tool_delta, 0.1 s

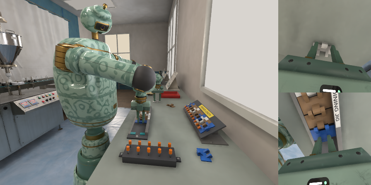R 5 334 737, -1 100 1, 99 1 -15, 19. L 170 341 1219, -1 100 0, -100 -1 -9, 42. Base. Camera 365, 0 21 98, 100 2 0

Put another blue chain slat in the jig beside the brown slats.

R505501504500500500492 L500499505 B500500500
